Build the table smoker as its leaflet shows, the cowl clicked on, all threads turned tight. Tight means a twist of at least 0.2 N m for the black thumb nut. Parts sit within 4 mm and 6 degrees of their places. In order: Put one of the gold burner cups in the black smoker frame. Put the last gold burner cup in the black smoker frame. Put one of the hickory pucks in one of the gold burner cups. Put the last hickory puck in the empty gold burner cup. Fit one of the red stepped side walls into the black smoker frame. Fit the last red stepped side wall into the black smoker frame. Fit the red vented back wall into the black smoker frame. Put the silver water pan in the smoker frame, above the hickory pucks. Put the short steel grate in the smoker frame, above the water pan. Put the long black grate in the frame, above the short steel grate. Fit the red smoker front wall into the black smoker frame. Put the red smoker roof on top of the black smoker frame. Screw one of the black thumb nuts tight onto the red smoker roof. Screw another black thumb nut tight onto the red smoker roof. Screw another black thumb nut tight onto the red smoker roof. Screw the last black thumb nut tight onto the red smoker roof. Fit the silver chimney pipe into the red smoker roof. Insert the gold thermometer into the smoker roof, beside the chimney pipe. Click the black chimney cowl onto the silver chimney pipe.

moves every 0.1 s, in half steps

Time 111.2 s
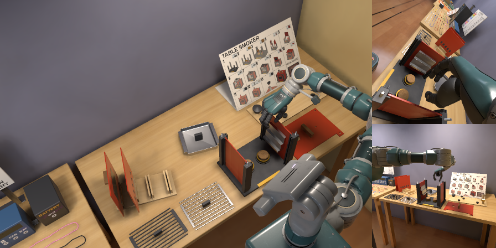C554 R555805465488599495412487455030t515524624i524570625m507569625r490541566l479539559e630749419

R402484451501506497500e479492518
R403490452e471496521
R403492452502504499500e465496523
R403494452502506499500e458492524
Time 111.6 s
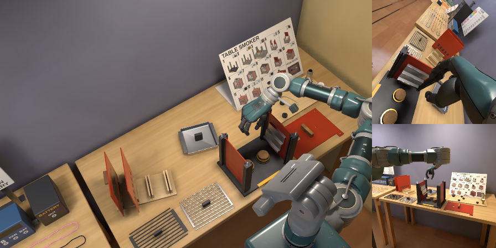C554 R534803456490599496410489457030t515524624i524570625m507569625r490541566l478539560e623748423

R402494451502506499500e455494526
R402496451502506499500e448492526
R402498451e443494526
R403498452501504497500e436492526
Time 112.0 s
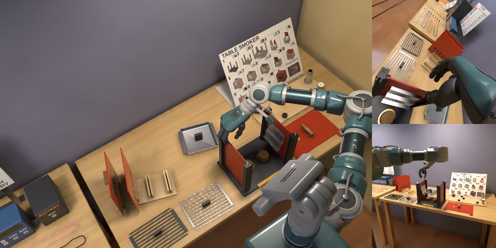C554 R514803446491600497408491461030t515524624i524570625m507569625r490541566l478539560e612746429

R406498453501504497500e432488524
R419500459502504499500e436486519
R434498466502504499500
R452498473
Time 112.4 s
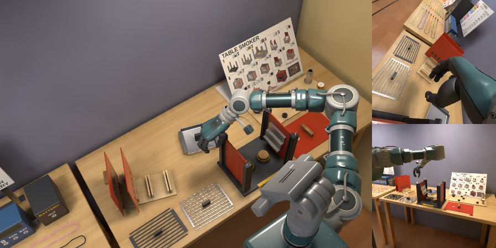C554 R497803439494600498407493463030t515524624i524570625m507569625r490541566l478539560e599743433

R467498481
R484500489501502502500
hold
R501498497
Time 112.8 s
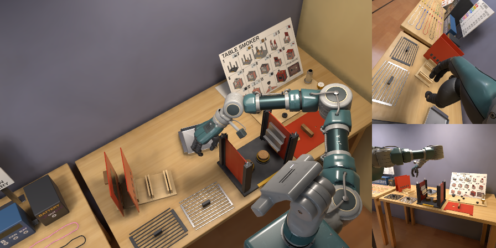C554 R492803436493600498407493464030t515524624i524570625m507569625r490541566l478539560e595742434

hold
hold
B507497500
B518491500
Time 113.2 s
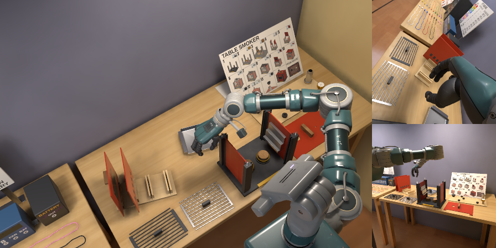C554 R492802437493600499407493464030t515524624i524570625m507569625r490541566l478539560e595742435

B530484500
B538479500
B541478500
B537480500
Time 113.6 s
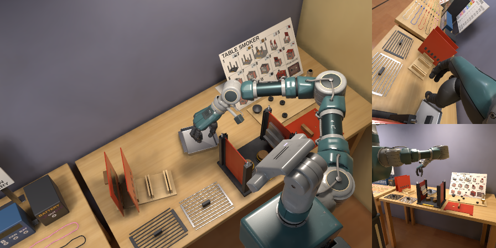C554 R491803454493600498407493464030t515524624i524570625m507569625r490541566l478539560e594743451

B528485500
B515492500
hold
hold
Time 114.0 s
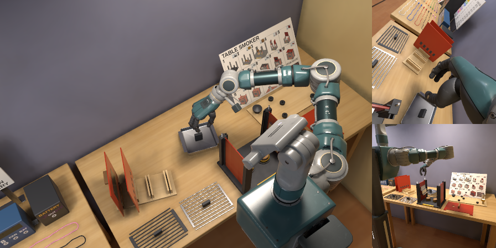C554 R490803463493600498407493464030t515524624i524570625m507569625r490541566l478539560e594742460

hold
hold
hold
hold
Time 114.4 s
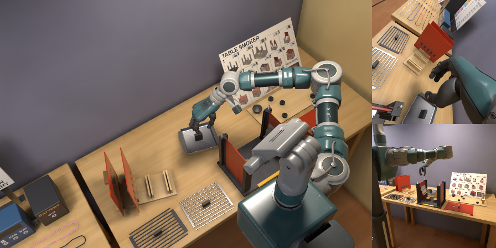C554 R491803462493600498407493464030t515524624i524570625m507569625r490541566l478539560e594742459

hold
hold
R500498496500500500500
hold
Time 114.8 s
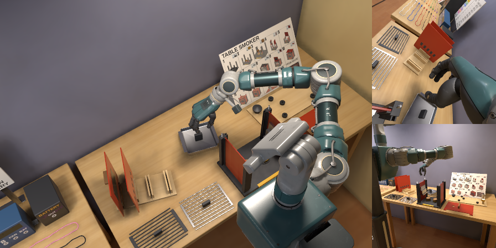C554 R490802462493600498407493464030t515524624i524570625m507569625r490541566l478539560e594742459

R497500495
R481500488
R464498480502502499500
R441498471
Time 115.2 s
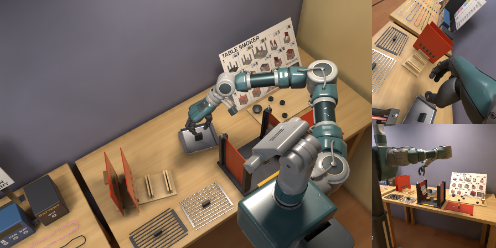C554 R485802460493600499407493465030t515524624i524570625m507569625r490541566l478539560e590742460

R423498461501504497500e428484506
R409500454501504497500e409482503
R401500452501506497500e404482497
R398500451502506499500e398488492
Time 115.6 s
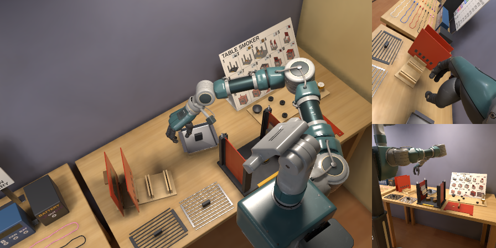C554 R466803451496600499405495468030t515524624i524570625m507569625r490541566l478539560e572738461

R398500451502506499500e398490484
R400500450501504497500e393496478
R400500450501504497500e396500471
R397502449502506499500e396504464
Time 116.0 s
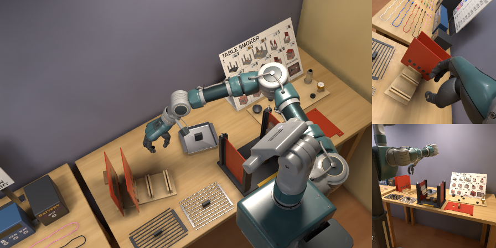C554 R445803442498600499404497471030t515524624i524570625m507569625r490541566l478539560e550737456

R397504449502506499500e398504456
R400508450502504499500
R403510452502504499500
R414514458502504499500e416542447
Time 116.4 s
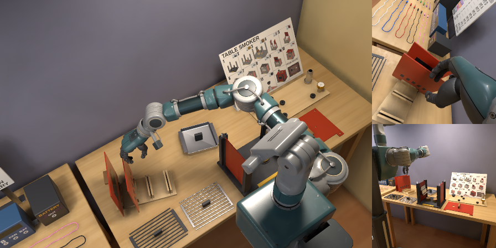C554 R424805433499600500403499474030t515524624i524570625m507569625r490541566l478539560e529739446

R430514464502504499500e431548451
R452518476500504500500e453548463
R471518485e472542478
R489512493e488528489
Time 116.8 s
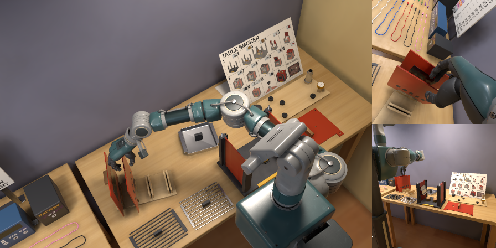C554 R414809428500600499403500476030t515524624i524570625m507569625r490541566l478539560e519748438

Re494512494
hold
hold
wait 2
R504500500
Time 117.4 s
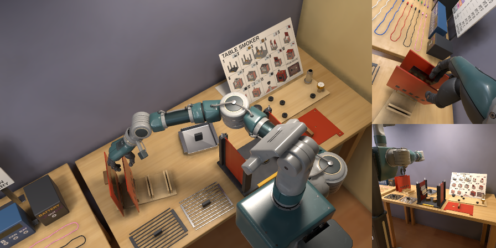C554 R414809428500600500403500476030t515524624i524570625m507569625r490541566l478539560e518749438

hold
hold
hold
R496512500
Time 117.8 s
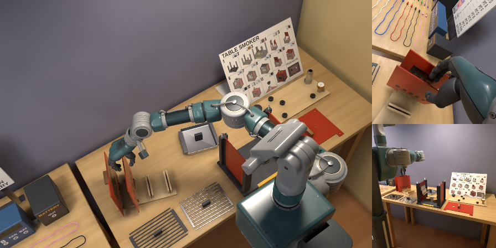C554 R414809429500600500403500476030t515524624i524570625m507569625r490541566l478539560e519749438

R490524504e487540487
R491538501e490554485
R494544499e490552485
R497538499e491536486
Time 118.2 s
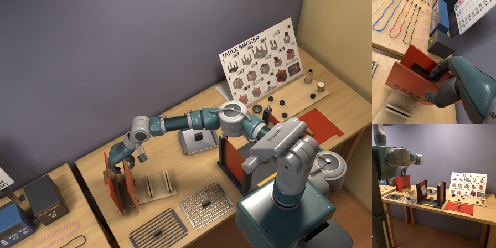C554 R412817429500600499403500476030t515524624i524570625m507569625r490541566l478539560e517757436

R502528499e495528492
R502514499e497512495
Re498504497
hold
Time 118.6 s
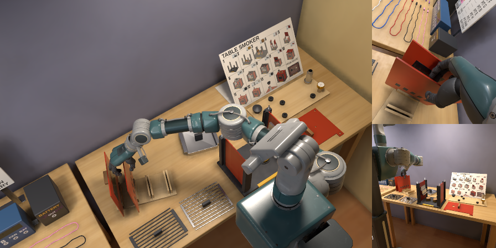C554 R412820429500600500403500476030t515524624i524570625m507569625r490541566l478539560e516760435

hold
Rt500502500i500499500m499498500
Rt500504500i500497500m499496500
hold
Rt500503500i500496500m500496500
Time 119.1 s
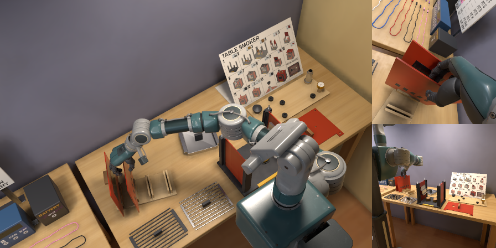C554 R412820429500600500403500476023t515528624i524567625m506565625r490541566l478539560e516760435

Rt500503500i500497500m500496500
Ri500497500m500496500
Rt499503500i500496500m500496500
Rt499503500m500496500
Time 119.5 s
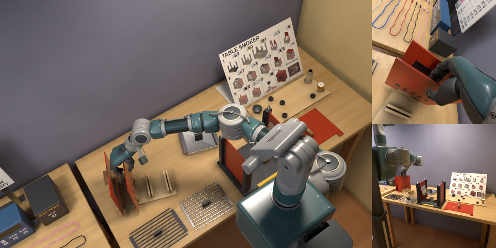C554 R412820429500600500403500476016t515531624i524563625m506561625r490541566l478539560e516760435

Rt500503500i500496500m500496500
Rt500503500i500496500m500496500
Rt500503500i500496500m500496500
Rt500503500i500496500m500496500
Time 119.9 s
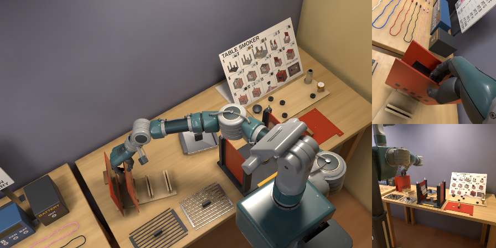C554 R412820429500600500403500476007t515535624i524558625m506556625r490541566l478539560e516760435

Rt500503500i500496500m500496500
Rt500504500i500496500m500496500
Ri500496500m500496500
Rt500499500i500496500m500501500
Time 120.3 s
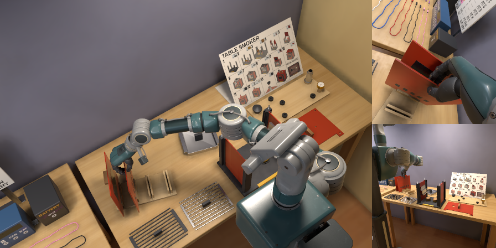C554 R412820429500600500403500476002t515536625i524554625m506553626r490541566l478539560e516760435

Rt501507498i499498499m500497498
Rt502523491i497491496m499490494r500500498l501500498
Rt505536481i496485492m499483490r500500497
Rt505538478i496482491m498481488l501501497
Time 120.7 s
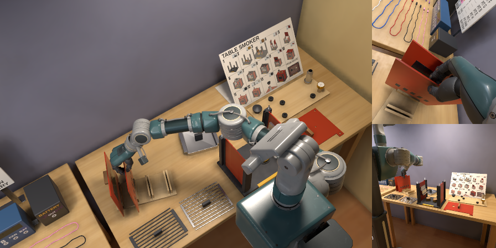C554 R412820429500600500403500476000t515540624i524552625m505552625r490541564l479539558e516760435

Rt505537479m499480488r500500497
Rr500500497l501500497
Rl500500498
Rr500500497l500500498
Rl500500498
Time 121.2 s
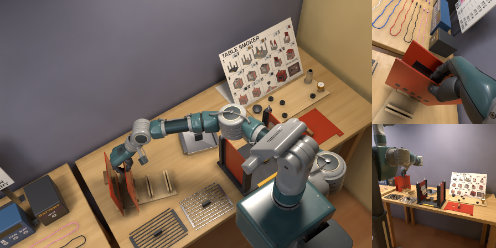C554 R412820429500600500403500476000t515540623i522553625m506552625r490540560l479540554e516760435

Rr500500498l501498500
hold
hold
Rl501500500
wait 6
R503478498
R503456498
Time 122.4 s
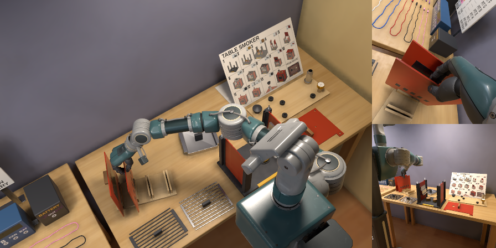C554 R412819429500600500403500476000t515540623i522553625m506552625r490540559l480538554e517760435

R503430498500504500500
R505414497502508499500
R507398500500514500500
R512392500500520500500e513434513
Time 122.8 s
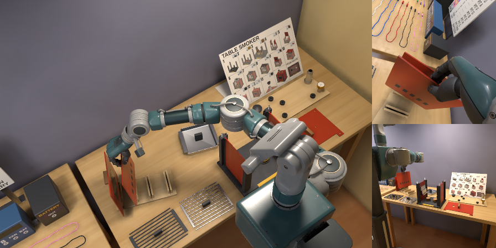C554 R413802430500600500402500482000t515540624i522553625m506552625r490540559l480538554e518750438

R519390504500524500500e521426515
R528390506501524502500e527422516
R540396510499524503500e539428520
R550400516498524501500
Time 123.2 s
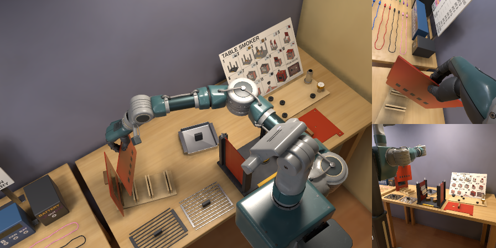C554 R418780431498600500400498499000t515540624i522553625m506552625r490540559l480538554e525734442

R561410521500524500500
R570418524500524500500
R581430527500524500500
R589440529500524500500e581454527
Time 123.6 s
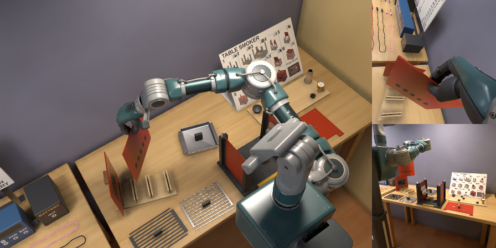C554 R432763436497600500401497517000t515540624i522553625m506552625r490540559l480538554e538723447

R595452530500524500500e587460525
R599464532500524500500e590470523
R601476536500524500500e594480521
R601484536500524500500e596486517
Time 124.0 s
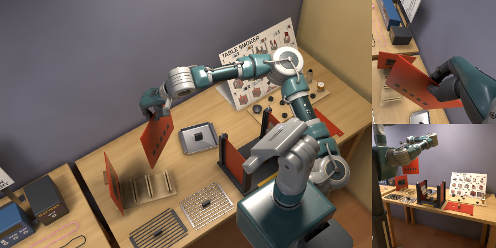C554 R453755444496600501406496534000t515540624i522553625m506552625r490540559l480538554e558715452

R602490534500524500500e598492513
R602494534500524500500e596500510
R602496534502524499500e596504505
R601498536502524499500e594506499
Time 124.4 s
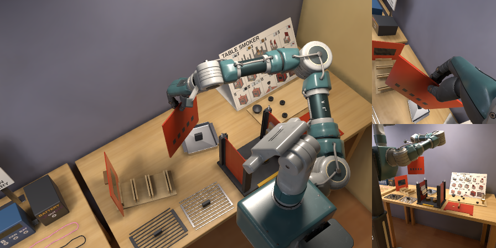C554 R474754451495600502414495550000t515540624i522553625m506551625r490540559l480538554e579715454

R601498533502524499500e597510495
R601498533501524502500e596514491
R602498534500524500500e596518487
R602498534502524499500e593522482
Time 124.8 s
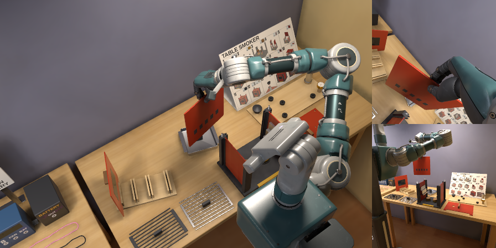C554 R496754459494600503424494564000t515540624i522553625m506551625r490540559l480538554e599717452

R601500533502524499500e590528478
R600500534502524499500e588532475
R600500534502524499500e583534471
R596502532502522499500e578534467
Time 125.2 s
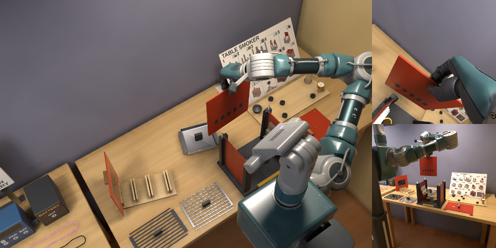C554 R518755467495600505436493577000t515540624i522553625m506551625r490540559l480538554e617724447

R584504527500520500500
R566506522500516500500
R545506514502512499500
R529506508502508499500
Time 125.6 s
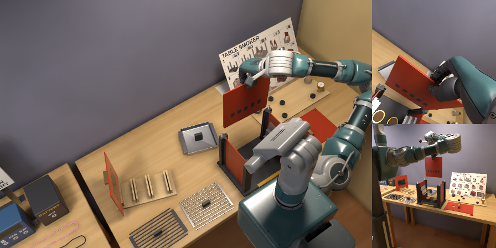C554 R533756472495600506446492584000t515540624i522553625m506551625r490540559l480538554e628730442

R513504501
R503500498
hold
hold
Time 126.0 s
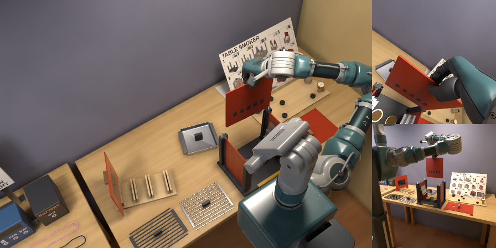C554 R535757473495600506447492585000t515540624i522553625m506551625r490540559l480538554e630731441

hold
hold
R497496495
hold
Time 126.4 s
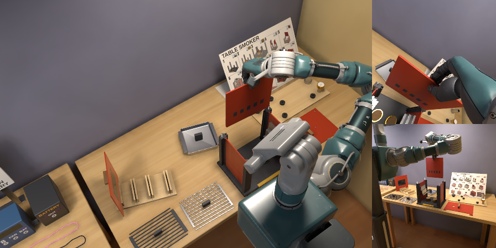C554 R534757473495600506447492585000t515540624i522553625m506551625r490540559l480538554e629731441

hold
hold
R494502499498492501500
R491508501497482499500
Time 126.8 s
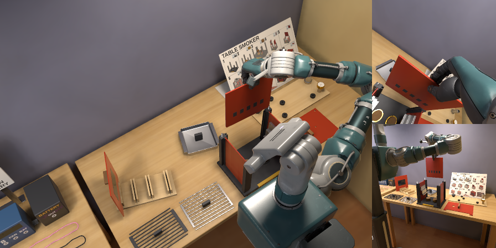C554 R534757473495600506446492584000t515540624i522553625m506551625r490540559l480538554e629731441

R493514500
R498518497500494500500
R500520496
R500518496
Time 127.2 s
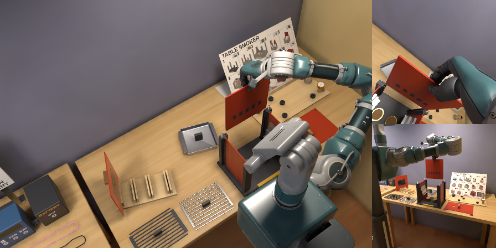C554 R533761473495600505440493580000t515540624i522553625m506551625r490540559l480538554e630733441

R500512496
R498508497
R498504497
hold
